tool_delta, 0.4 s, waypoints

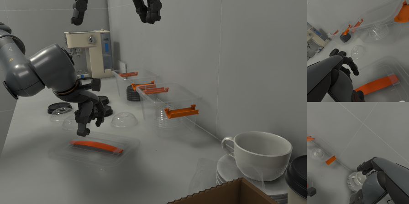R -65 -5 451, 0 100 0, 92 0 38, 96, tips 17 -13 122, 29 106 124, 6 107 125, -18 107 121. L -175 280 632, -1 100 0, -18 0 -98, 23, tips 17 -19 108, 26 -74 109, 6 -44 75, -13 -40 67. Camera 336, -1 31 95, 100 3 0

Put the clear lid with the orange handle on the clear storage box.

R501499500 L502501554499500499499t500500500i500500500m500500501r500500500
